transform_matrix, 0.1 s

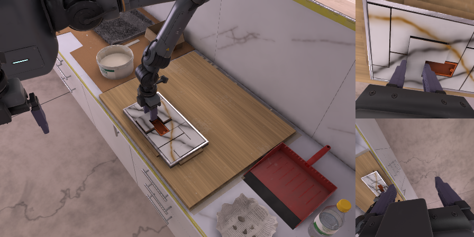R 318 34 485, 0 0 -100, 0 -100 0, 94. L 10 411 65, 0 0 -100, 97 22 0, 39. Base. Camera 805 187 975, -60 26 -76, 40 92 0
right matrix: 1.000 0.001 0.000 0.318 0.001 -1.000 0.000 0.034 0.000 0.000 -1.000 0.485; gripper: 0.094
left matrix: -0.224 0.974 -0.004 0.010 0.974 0.224 -0.004 0.411 -0.003 -0.004 -1.000 0.065; gripper: 0.039
base: 0.000 0.000 0.000

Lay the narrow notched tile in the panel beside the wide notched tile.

left matrix: -0.226 0.974 -0.003 0.010 0.974 0.226 -0.004 0.411 -0.003 -0.004 -1.000 0.063; gripper: 0.029
